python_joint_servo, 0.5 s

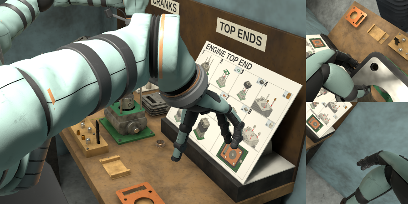R joints 71 136 -41 135 132 -69 52, 341 -353 1161, 0 0 -100, 100 0 0, 81, tips 13 -10 103, 18 89 104, 3 90 105. L joints 103 73 -87 86 -96 100 91, 518 305 1056, 0 45 -89, 1 89 45, 33, tips 14 -21 104, 20 -66 105, 5 -67 105. Torso joints 239. Base. Camera 38 -749 1477, 42 79 -44, 89 -46 2
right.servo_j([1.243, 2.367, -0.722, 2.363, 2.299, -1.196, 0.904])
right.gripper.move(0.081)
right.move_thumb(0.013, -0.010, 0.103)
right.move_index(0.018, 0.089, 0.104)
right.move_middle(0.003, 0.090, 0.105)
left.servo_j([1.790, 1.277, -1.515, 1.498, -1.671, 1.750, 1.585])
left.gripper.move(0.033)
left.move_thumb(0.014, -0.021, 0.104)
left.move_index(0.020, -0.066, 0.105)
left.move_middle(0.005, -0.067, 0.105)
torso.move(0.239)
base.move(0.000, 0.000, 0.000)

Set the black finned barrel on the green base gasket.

right.servo_j([1.248, 2.373, -0.730, 2.366, 2.299, -1.191, 0.897])
left.servo_j([1.783, 1.269, -1.523, 1.518, -1.694, 1.737, 1.612])
left.gripper.move(0.018)
left.move_thumb(0.017, -0.054, 0.090)
left.move_index(0.018, -0.043, 0.099)
left.move_middle(0.004, -0.045, 0.098)
